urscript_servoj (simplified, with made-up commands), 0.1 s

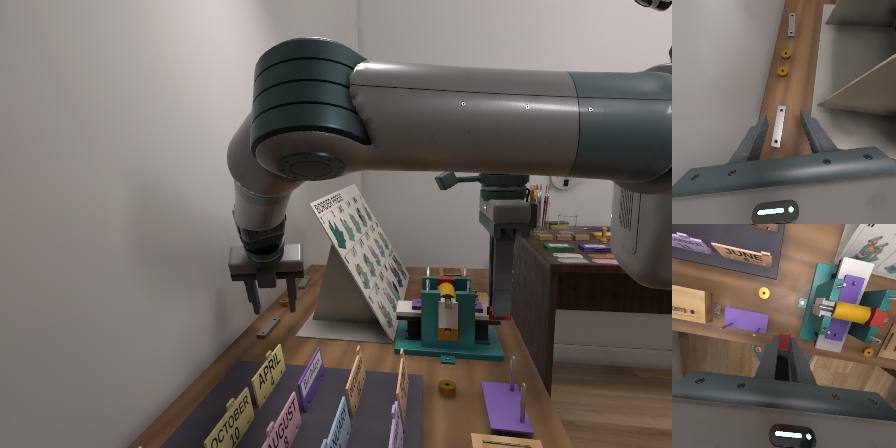R joints 102 -7 -95 124 -84 78 -64, 303 122 118, 0 0 -100, 23 -97 0, 20. L joints 98 33 -119 89 -70 31 -19, 730 85 53, 26 -53 -81, -90 -45 0, 60. Torso joints 663. Camera 281 793 363, 39 -90 -17, -92 -39 -3
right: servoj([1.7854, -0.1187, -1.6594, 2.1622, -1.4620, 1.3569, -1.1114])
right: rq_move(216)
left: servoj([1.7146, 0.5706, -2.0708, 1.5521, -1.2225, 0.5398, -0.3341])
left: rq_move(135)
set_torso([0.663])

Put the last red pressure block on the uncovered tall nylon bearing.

right: servoj([1.8417, 0.0000, -1.5907, 2.1314, -1.3554, 1.4096, -1.2427])
right: rq_move(255)
